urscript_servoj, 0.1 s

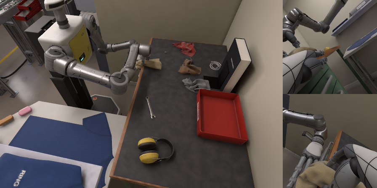R joints 76 23 -72 102 81 -54 4, 522 179 940, -9 0 -100, 2 100 0, 45, tips 14 20 134, 24 82 135, 7 82 135, -11 81 131. L joints -4 24 6 117 97 -78 -63, 449 194 812, 15 -62 -77, -18 74 -64, 38, tips 31 -105 101, 29 -152 108, 5 -166 110, -19 -156 105. Torso joints 717. Base. Camera 727 -835 1820, -14 61 -78, 98 21 -1
servoj([1.3310, 0.3945, -1.2571, 1.7730, 1.4132, -0.9482, 0.0737]) # right
rq_move(143) # right
set_thumb([0.014, 0.020, 0.134]) # right
set_index([0.024, 0.082, 0.135]) # right
set_middle([0.007, 0.082, 0.135]) # right
set_ring([-0.011, 0.081, 0.131]) # right
servoj([-0.0780, 0.4226, 0.1015, 2.0456, 1.6915, -1.3629, -1.1020]) # left
rq_move(161) # left
set_thumb([0.031, -0.105, 0.101]) # left
set_index([0.029, -0.152, 0.108]) # left
set_middle([0.005, -0.166, 0.110]) # left
set_ring([-0.019, -0.156, 0.105]) # left
set_torso([0.717])
set_base([0.000, 0.000, 0.0000])

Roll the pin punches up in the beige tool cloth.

servoj([1.3282, 0.3932, -1.2572, 1.7706, 1.4197, -0.9484, 0.0672]) # right
rq_move(181) # right
set_thumb([0.014, 0.029, 0.133]) # right
set_index([0.025, 0.078, 0.135]) # right
set_middle([0.007, 0.081, 0.135]) # right
set_ring([-0.011, 0.080, 0.132]) # right
set_thumb([0.031, -0.104, 0.101]) # left
set_index([0.029, -0.155, 0.104]) # left
set_middle([0.005, -0.165, 0.111]) # left
